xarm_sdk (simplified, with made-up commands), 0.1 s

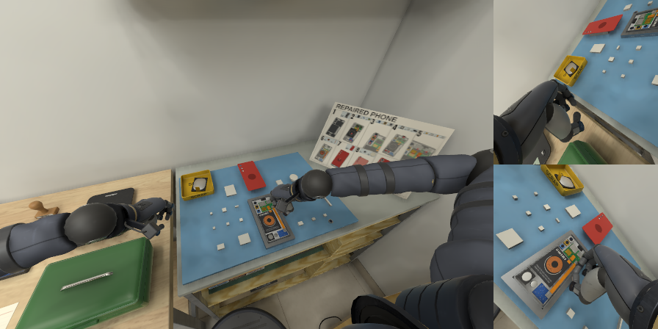R 412 -215 933, -14 -5 -99, 92 35 -15, 0, tips 17 40 106, 19 51 108, 7 43 71, -10 40 63, -21 39 57. L 440 168 969, 0 0 -100, -90 43 0, 6, tips 18 -32 106, 18 -61 108, 7 -43 74, -10 -40 66, -21 -39 59. Base. Camera 131 -20 1458, 71 -18 -68, -24 -97 0
right.set_servo_cartesian([412.5, -215.1, 932.7, -171.2, 0.0, 111.0])
right.set_gripper_position(0)
right.move_thumb(17.5, 39.5, 106.5)
right.move_index(19.2, 50.7, 107.8)
right.move_middle(6.6, 43.4, 71.3)
right.move_ring(-10.0, 40.3, 63.1)
right.move_little(-21.1, 39.3, 57.0)
left.set_servo_cartesian([439.6, 167.8, 968.8, -179.9, 0.0, -115.7])
left.set_gripper_position(49)
left.move_thumb(17.6, -31.8, 106.3)
left.move_index(18.2, -61.4, 108.1)
left.move_middle(6.6, -43.3, 73.9)
left.move_ring(-10.1, -40.2, 65.8)
left.move_little(-21.0, -38.9, 59.5)
base.move(0.0, 0.0, 0.0)

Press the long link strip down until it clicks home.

right.set_servo_cartesian([406.4, -217.3, 930.9, -169.6, 0.1, 100.4])
right.move_thumb(17.7, 42.0, 105.2)
right.move_index(19.3, 48.1, 106.4)
right.move_middle(6.6, 43.3, 69.0)
right.move_ring(-10.0, 41.3, 61.0)
right.move_little(-21.4, 40.4, 55.5)
left.set_servo_cartesian([439.8, 167.9, 968.7, -179.9, 0.0, -115.7])
left.set_gripper_position(54)
left.move_thumb(17.8, -32.1, 106.3)
left.move_index(18.2, -61.3, 108.0)
left.move_middle(6.5, -43.7, 73.5)
left.move_ring(-10.2, -40.4, 65.4)
left.move_little(-20.7, -38.8, 59.6)
